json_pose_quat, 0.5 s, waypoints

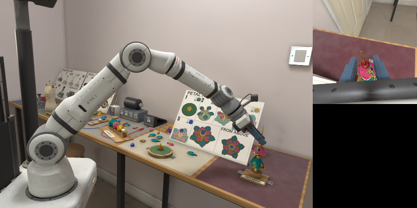R 819 95 163, 69 -24 -68, -34 -94 -1, 34. Base. Camera 385 -695 475, 3 97 -23, 100 -2 5
{"arm": {"position": [0.819, 0.095, 0.163], "rotation": [0.064, 0.902, -0.160, 0.396], "gripper": 0.034}, "base": [0.000, 0.000, 0.000]}

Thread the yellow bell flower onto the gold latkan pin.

{"arm": {"position": [0.677, 0.213, 0.166], "rotation": [0.027, 0.909, -0.064, 0.410], "gripper": 0.024}}
